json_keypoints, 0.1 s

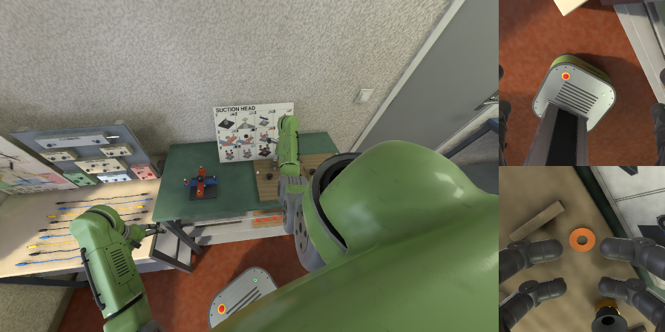R 487 -529 27, 0 0 -100, 50 -87 0, 27, tips 18 -21 131, 18 21 131, -18 21 130, -18 -21 130. L 435 189 70, 0 0 -100, 48 -88 0, 126, tips 18 74 147, 18 -74 147, -18 -74 147, -18 74 147. Base. Head -35 52. Camera 95 -45 743, 51 -35 -79, -57 -82 0
{"right": {"points": [487.7, -529.2, 146.6, 475.7, -509.1, 26.6, 498.9, -549.5, 26.6], "thumb": [18.1, -21.3, 131.1], "index": [18.4, 21.3, 130.7], "middle": [-18.4, 21.2, 130.4], "ring": [-18.4, -21.2, 130.4]}, "left": {"points": [435.5, 189.3, 190.0, 470.3, 125.3, 69.9, 400.3, 253.5, 70.1], "thumb": [18.4, 74.0, 146.6], "index": [18.4, -74.1, 146.5], "middle": [-18.4, -74.1, 146.5], "ring": [-18.4, 74.1, 146.5]}, "base": [0.0, 0.0, 0.000], "head": [-0.610, 0.901]}

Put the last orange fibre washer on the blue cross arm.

{"right": {"points": [487.2, -529.1, 137.0, 475.4, -509.2, 17.0, 498.6, -549.6, 17.1], "thumb": [18.1, -21.3, 131.0], "index": [18.4, 21.4, 130.6], "middle": [-18.4, 21.3, 130.3], "ring": [-18.4, -21.3, 130.3]}, "left": {"points": [435.4, 189.3, 190.0, 470.3, 125.2, 69.9, 400.3, 253.5, 70.0]}, "base": [0.0, 0.1, 0.000]}
